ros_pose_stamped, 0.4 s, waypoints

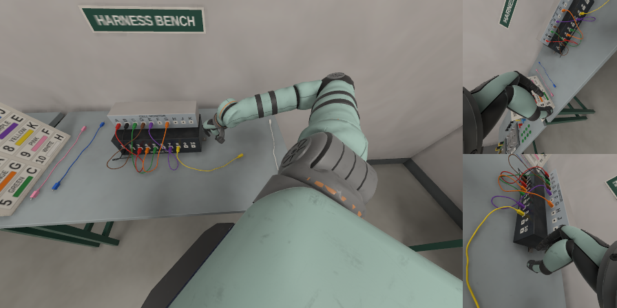R 415 -360 149, 5 -17 -98, 98 20 1, 15, tips 13 20 104, 13 59 106, 5 37 62. L 499 325 353, 17 18 -97, -72 70 0, 15, tips 13 -20 104, 13 -59 105, 5 -36 62. Base. Head -49 51. Camera 56 -57 633, 39 -47 -79, -75 -66 2
right_pose: {position: {x: 0.4149, y: -0.3598, z: 0.1490}, orientation: {x: 0.631, y: 0.771, z: -0.050, w: 0.073}}
right_gripper: {position: 0.0150}
right_thumb: {thumb_x: 0.0131, thumb_y: 0.0201, thumb_z: 0.1039}
right_index: {index_x: 0.0126, index_y: 0.0589, index_z: 0.1055}
right_middle: {middle_x: 0.0053, middle_y: 0.0365, middle_z: 0.0618}
left_pose: {position: {x: 0.4992, y: 0.3252, z: 0.3527}, orientation: {x: -0.386, y: 0.914, z: 0.049, w: 0.116}}
left_gripper: {position: 0.0149}
left_thumb: {thumb_x: 0.0134, thumb_y: -0.0198, thumb_z: 0.1039}
left_index: {index_x: 0.0128, index_y: -0.0586, index_z: 0.1052}
left_middle: {middle_x: 0.0053, middle_y: -0.0360, middle_z: 0.0623}
base: {forward: 0.0000, left: 0.0000, turn_left: 0.000}
head: {pan: -0.852, tilt: 0.899}

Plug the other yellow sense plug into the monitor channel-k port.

right_pose: {position: {x: 0.3224, y: -0.4419, z: 0.0628}, orientation: {x: 0.787, y: 0.608, z: -0.079, w: 0.064}}
right_gripper: {position: 0.0152}
right_thumb: {thumb_x: 0.0129, thumb_y: 0.0203, thumb_z: 0.1039}
right_index: {index_x: 0.0131, index_y: 0.0593, index_z: 0.1050}
right_middle: {middle_x: 0.0053, middle_y: 0.0368, middle_z: 0.0624}
left_pose: {position: {x: 0.4993, y: 0.3252, z: 0.3526}, orientation: {x: -0.386, y: 0.914, z: 0.049, w: 0.116}}
left_gripper: {position: 0.0152}
left_thumb: {thumb_x: 0.0129, thumb_y: -0.0192, thumb_z: 0.1046}
left_index: {index_x: 0.0133, index_y: -0.0582, index_z: 0.1054}
left_middle: {middle_x: 0.0053, middle_y: -0.0366, middle_z: 0.0621}
base: {forward: -0.0001, left: -0.0002, turn_left: 0.000}
